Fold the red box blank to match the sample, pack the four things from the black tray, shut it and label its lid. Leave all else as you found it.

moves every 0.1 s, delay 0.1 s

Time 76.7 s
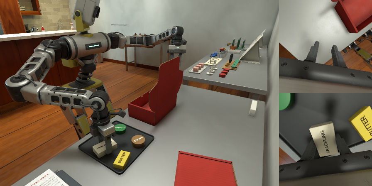C524 R464617383500600500565500424051e393553392 L558570519498597474400495492035e519541588

R508451514500511500500
R514467527500520500500
R518481535501527500500e519496501
R520489538501530500500
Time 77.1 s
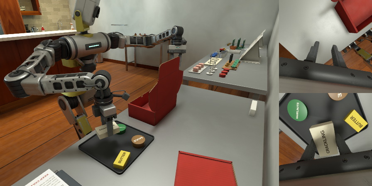C524 R468599391500600500548499412051e395549391 L558570519498597474400495492035e519541588

R521493539500531500500
R521494539500531500500
R520493539500531500500
R520493539501530500500
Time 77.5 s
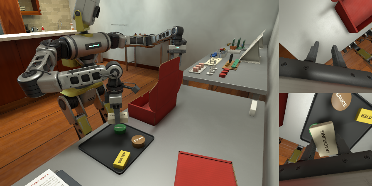C524 R477596407500600500505500400051e405549392 L558570519498597474400495492035e519540588

R523493540501530500500
R526494542500529500500
R532496544500524500500e542500520
R537497544501518500500
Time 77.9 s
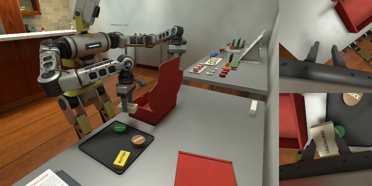C524 R487593425500600500464500407051e419551398 L558570519498597474400496492035e519540588

R540498545501514500500
R539501543500512500500
R532517535500509500500
R524536525500507499500
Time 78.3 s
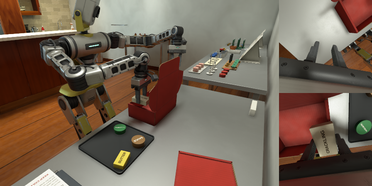C524 R503594443500600500446500416051e438551410 L559570519498597474400496492035e519540588

R513551513
R504555504 L500500500
R499542499
R499523499500500500500e497507501
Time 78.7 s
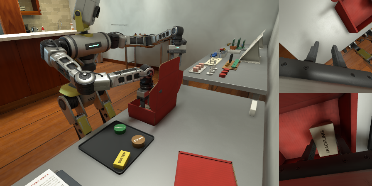C524 R508614448500600500442500419051e442559419 L558570519498597474400496492035e519540588

R500509500
R500504500500500500510
hold
hold
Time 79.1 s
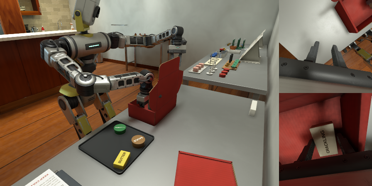C524 R508618448500600500442500418061e442561419 L558570519498597474400495492035e519540588

hold
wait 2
R503474503
R505449506
R503436505500497499500
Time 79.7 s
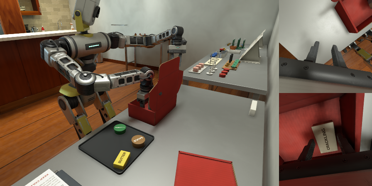C524 R509611449500600500442500419061e442560419 L559570519498597474400495492035e519540588

R496443497499494499500
R481462479499486497500e483482474
R467484462499478495500
R459497453499474495500
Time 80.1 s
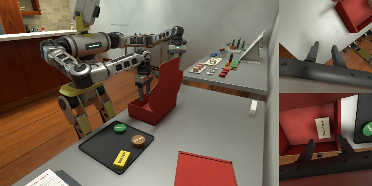C524 R504591444504600499455501411061e442550414 L559570519498596474400495492035e519540588

R458503452499474495507
R460510455499474495500
R461519457498475495514
R463529461498476495500
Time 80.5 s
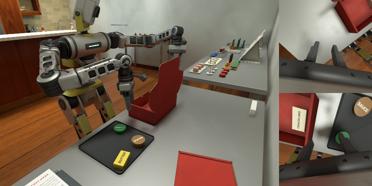C524 R487593424512599501491502400081e418551397 L558570519498596474400495492035e519540588

R468534467499478495500
R481524480499487497500
R493509493499495499500
R500501500
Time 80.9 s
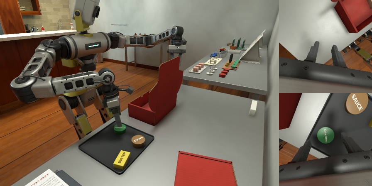C524 R476604413518598503516500401082e397554392 L558570519498596474400495492035e519540588

hold
R500502500500501501497
R501512500
R501523500500500500497e500504501
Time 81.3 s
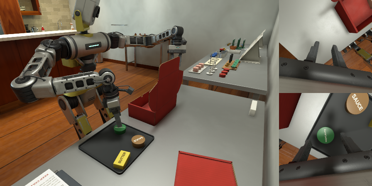C524 R476605413517599502516500401079e397554392 L558570519498596474400495492035e519540588

R500527500e499507502
R500523500500500500497e499507502
R500518501
R500513500500500500497
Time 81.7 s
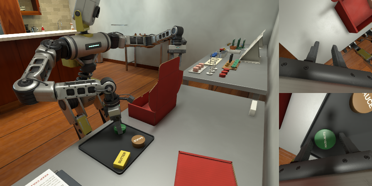C524 R476615413517599503516500401073e397557393 L558570519498597474400495492035e519540588

R500507500
hold
hold
R500500500500500500497
